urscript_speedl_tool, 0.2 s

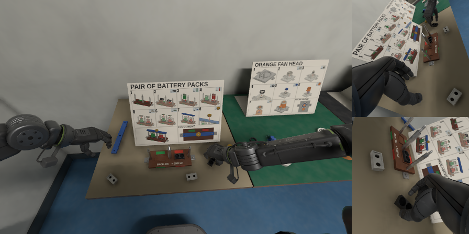R 158 571 268, 9 99 11, -78 0 62, 22, tips 12 15 104, 13 64 106, 5 36 62, -9 34 55, -18 32 50. L -267 439 246, 0 100 0, -77 0 -63, 41, tips 13 -13 104, 18 -66 105, 3 -66 105, -10 -66 102, -23 -68 92. Base. Camera 597, 0 74 68, 100 0 0

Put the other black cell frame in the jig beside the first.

speedl(in_tool([0.002, -0.001, 0.027, 0.00, -0.03, 0.04]), a=5) # right
rq_move(184) # right
set_thumb([0.000, 0.000, 0.000]) # right
set_index([0.000, 0.000, 0.000]) # right
set_middle([0.000, 0.000, 0.000]) # right
set_ring([0.000, 0.000, 0.000]) # right
set_little([0.000, 0.000, 0.000]) # right
speedl(in_tool([0.000, 0.000, 0.000, 0.00, 0.00, 0.00]), a=5) # left
rq_move(126) # left
set_thumb([0.000, 0.000, 0.000]) # left
set_index([0.000, 0.000, 0.000]) # left
set_middle([0.000, 0.000, 0.000]) # left
set_ring([0.000, 0.000, 0.000]) # left
set_little([0.000, 0.000, 0.000]) # left
set_base([0.000, 0.000, 0.00])
